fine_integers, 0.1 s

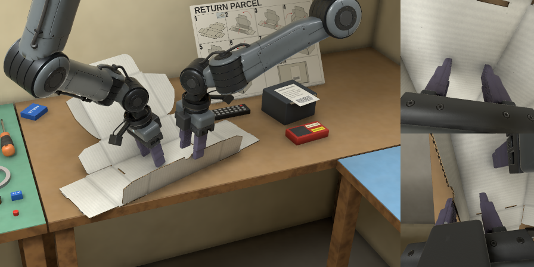R 115 -37 77, 10 0 -100, 99 -5 10, 42. L 221 6 18, -1 -28 -96, 100 -5 0, 51. Base. Camera -847 821 917, 63 -58 -53, -67 -74 2
11505,-3673,7672,22201,21198,1044,4196,22104,625,1814,21207,20171,-3000,5150,0,0,0

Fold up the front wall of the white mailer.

7685,-3871,9061,21605,20486,2271,1003,21532,826,1029,21262,20162,-2983,5237,-15,-5,-1
